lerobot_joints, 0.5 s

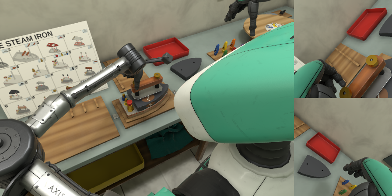R joints 109 101 -53 122 92 -96 32, 382 -415 303, 0 0 -100, 98 -20 0, 96, tips 15 -12 123, 21 106 124, 4 106 125, -13 107 122, -28 104 102. L joints 118 28 -96 108 71 -63 58, 517 -52 150, 4 -1 -100, -86 50 -4, 18, tips 14 -24 124, 15 -70 125, 7 -44 74, -10 -40 66, -22 -39 59. Torso joints 172. Base. Camera 73 240 655, 53 -40 -75, -63 -78 -2
{"right_j1.pos": 108.9, "right_j2.pos": 101.1, "right_j3.pos": -53.2, "right_j4.pos": 122.5, "right_j5.pos": 92.0, "right_j6.pos": -95.8, "right_j7.pos": 32.4, "right_grip.pos": 100, "right_thumb_x.pos": 14.9, "right_thumb_y.pos": -12.0, "right_thumb_z.pos": 123.1, "right_index_x.pos": 21.1, "right_index_y.pos": 105.7, "right_index_z.pos": 124.2, "right_middle_x.pos": 3.9, "right_middle_y.pos": 106.3, "right_middle_z.pos": 125.3, "right_ring_x.pos": -12.5, "right_ring_y.pos": 106.7, "right_ring_z.pos": 121.6, "right_little_x.pos": -28.1, "right_little_y.pos": 104.4, "right_little_z.pos": 102.2, "left_j1.pos": 118.4, "left_j2.pos": 27.8, "left_j3.pos": -96.4, "left_j4.pos": 107.9, "left_j5.pos": 70.8, "left_j6.pos": -63.1, "left_j7.pos": 57.6, "left_grip.pos": 19, "left_thumb_x.pos": 14.5, "left_thumb_y.pos": -23.7, "left_thumb_z.pos": 124.3, "left_index_x.pos": 15.4, "left_index_y.pos": -70.4, "left_index_z.pos": 125.3, "left_middle_x.pos": 6.6, "left_middle_y.pos": -43.8, "left_middle_z.pos": 74.2, "left_ring_x.pos": -10.0, "left_ring_y.pos": -40.1, "left_ring_z.pos": 66.1, "left_little_x.pos": -21.7, "left_little_y.pos": -39.4, "left_little_z.pos": 59.4, "t1.pos": 171.6, "forward.pos": 0.0, "left.pos": 0.0, "turn_left.pos": 0.0}

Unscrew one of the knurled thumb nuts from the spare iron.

{"right_j1.pos": 108.8, "right_j2.pos": 101.1, "right_j3.pos": -53.4, "right_j4.pos": 122.5, "right_j5.pos": 91.9, "right_j6.pos": -95.6, "right_j7.pos": 32.4, "right_grip.pos": 100, "right_thumb_x.pos": 14.9, "right_thumb_y.pos": -12.0, "right_thumb_z.pos": 123.1, "right_index_x.pos": 21.1, "right_index_y.pos": 105.6, "right_index_z.pos": 124.3, "right_middle_x.pos": 3.9, "right_middle_y.pos": 106.3, "right_middle_z.pos": 125.3, "right_ring_x.pos": -12.6, "right_ring_y.pos": 106.7, "right_ring_z.pos": 121.6, "right_little_x.pos": -28.1, "right_little_y.pos": 104.3, "right_little_z.pos": 102.2, "left_j1.pos": 103.2, "left_j2.pos": 28.4, "left_j3.pos": -81.5, "left_j4.pos": 90.1, "left_j5.pos": 106.5, "left_j6.pos": -62.0, "left_j7.pos": -25.4, "left_grip.pos": 19, "left_thumb_x.pos": 14.6, "left_thumb_y.pos": -23.6, "left_thumb_z.pos": 124.3, "left_index_x.pos": 14.5, "left_index_y.pos": -69.7, "left_index_z.pos": 125.2, "left_middle_x.pos": 6.6, "left_middle_y.pos": -43.9, "left_middle_z.pos": 74.4, "left_ring_x.pos": -10.0, "left_ring_y.pos": -40.1, "left_ring_z.pos": 66.1, "left_little_x.pos": -21.3, "left_little_y.pos": -39.5, "left_little_z.pos": 58.8, "t1.pos": 172.3, "forward.pos": 0.0, "left.pos": -0.1, "turn_left.pos": 0.0}
